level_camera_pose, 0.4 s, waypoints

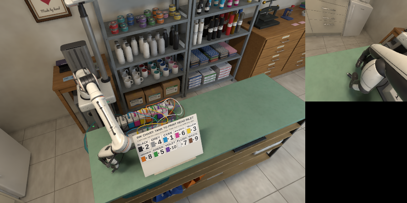R -340 1050 442, 2 98 -20, -89 11 44, 10, tips 25 44 154, 25 89 156, 9 62 105, -14 58 94, -30 56 85. Base. Camera 1960, -5 73 69, 100 7 0
R415763360502598480411511544010t500500500i500500500m500500500r500500500l500500500 B500500500

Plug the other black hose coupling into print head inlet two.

R418770360500598480425513565009t500502499i500496499m500500499r500500498l500500498
